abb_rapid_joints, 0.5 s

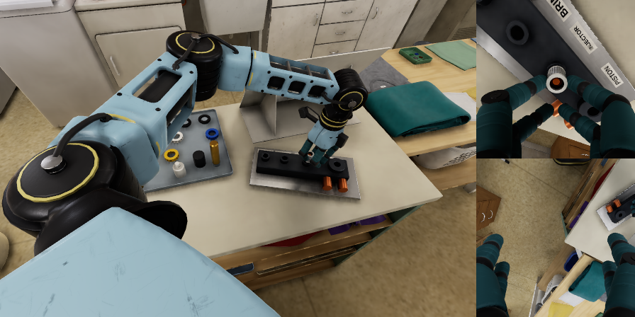R joints 138 7 -138 36 -33 110 108, 541 -179 488, 0 0 -100, 0 100 0, 112, tips 19 -66 131, 19 66 131, -19 66 131, -19 -66 131. L joints 88 37 -101 82 -89 79 39, 533 190 92, -3 1 -100, 99 -11 -3, 18, tips 19 18 131, 19 -16 131, -19 -10 128, -19 11 129. Torso joints 785. Base. Head 46 52. Camera 107 55 598, 42 44 -79, 72 -69 0
T_ROB_R: MoveAbsJ [138.2,7.0,-137.9,35.8,-33.3,110.2,108.0], vmax, fine, tool0;
T_ROB_R: g_MoveTo 111.7;
T_ROB_R: Set_thumb [18.6,-65.8,131.2];
T_ROB_R: Set_index [18.6,65.7,131.2];
T_ROB_R: Set_middle [-18.6,65.7,131.2];
T_ROB_R: Set_ring [-18.6,-65.7,131.2];
T_ROB_L: MoveAbsJ [88.2,36.9,-101.3,81.9,-89.0,78.7,38.9], vmax, fine, tool0;
T_ROB_L: g_MoveTo 17.9;
T_ROB_L: Set_thumb [18.6,18.2,131.0];
T_ROB_L: Set_index [18.6,-15.9,131.0];
T_ROB_L: Set_middle [-18.6,-9.6,128.5];
T_ROB_L: Set_ring [-18.6,10.9,128.6];
Set_torso [784.7];
Set_base [0.0,0.0,0.0];
Set_head [46.2,52.0];

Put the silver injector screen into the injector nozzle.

T_ROB_R: MoveAbsJ [138.1,6.9,-137.9,35.6,-33.3,110.2,108.0], vmax, fine, tool0;
T_ROB_L: MoveAbsJ [87.9,36.9,-101.4,81.8,-89.3,78.2,38.9], vmax, fine, tool0;
T_ROB_L: g_MoveTo 3.5;
T_ROB_L: Set_thumb [18.6,17.0,131.0];
T_ROB_L: Set_index [18.6,-14.0,130.0];
T_ROB_L: Set_middle [-18.6,-9.7,128.4];
T_ROB_L: Set_ring [-18.6,11.0,128.6];
Set_base [0.1,-0.1,0.0];
Set_head [46.1,52.0];
